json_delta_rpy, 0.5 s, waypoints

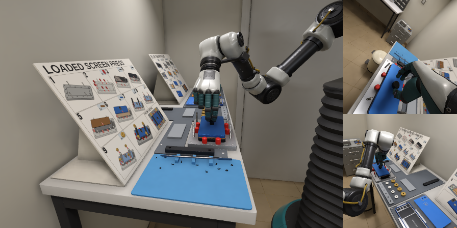R 554 -284 61, 2 -1 -100, 75 66 1, 31, tips 15 24 124, 24 70 125, 6 71 125, -10 41 65, -21 39 59. Base. Camera 935 93 240, -50 -81 -31, -84 54 -6

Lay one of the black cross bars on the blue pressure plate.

{"arm": {"position": {"x": 91.6, "y": 33.9, "z": 10.5}, "rotation": {"roll": 0.2, "pitch": 0.9, "yaw": 2.0}, "grip": 0.17, "thumb": {"thumb_x": 0.1, "thumb_y": 7.3, "thumb_z": -0.9}, "index": {"index_x": -0.5, "index_y": -4.5, "index_z": -0.3}, "middle": {"middle_x": 0.4, "middle_y": -4.7, "middle_z": -0.4}, "ring": {"ring_x": -0.1, "ring_y": -0.1, "ring_z": 0.1}, "little": {"little_x": 0.2, "little_y": 0.4, "little_z": -1.0}}}
